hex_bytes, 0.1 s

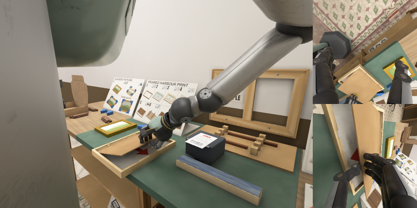R -41 291 583, -51 68 53, -49 -73 47, 0, tips 0 -10 146, 23 5 145, 0 5 145, -23 5 145. L -429 177 626, -2 100 1, -3 -1 100, 126, tips 0 84 140, 23 -82 142, 0 -83 142, -23 -82 142. Base. Camera 368, -1 24 97, 100 2 0

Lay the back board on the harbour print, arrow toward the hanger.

7FF7AD82F800800800FF38007DB81980081E81180081D811800827815800800800800800800000800800800800800800800800800800800800800800800
